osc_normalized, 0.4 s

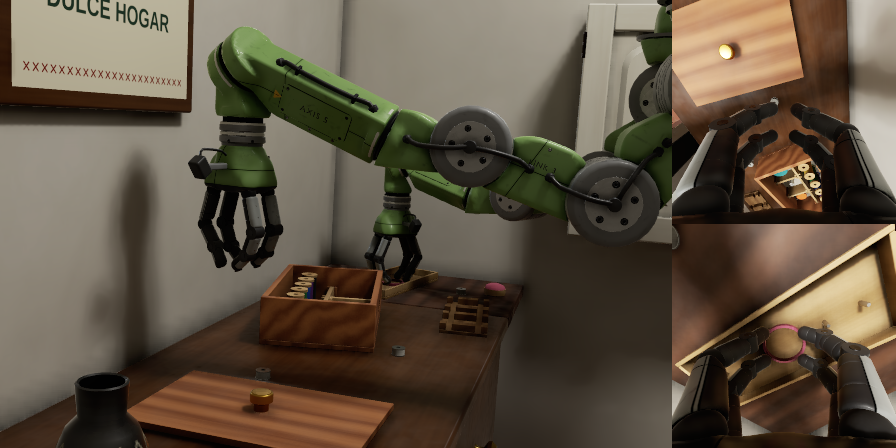R 591 -449 22, 0 0 -100, 69 72 0, 30, tips 19 -23 146, 18 23 146, -18 24 146, -18 -24 146. L 639 245 169, 0 0 -100, 96 -29 0, 13, tips 18 14 146, 18 -15 146, -18 -15 146, -18 14 147. Base. Camera 213 1164 359, 30 -94 -14, -95 -31 5

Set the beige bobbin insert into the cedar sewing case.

[0.002, 0.005, 0.037, 0.000, 0.000, 0.000, 0.81, 0.000, 0.038, -0.007, 0.000, -0.046, -0.010, 0.000, -0.046, -0.012, 0.000, 0.045, -0.008, 0.000, 0.000, 0.000, 0.000, 0.000, 0.000, 0.80, 0.000, 0.000, 0.000, 0.000, 0.000, 0.000, 0.000, 0.000, 0.000, 0.000, 0.000, 0.000, 0.000, 0.000, 0.000]
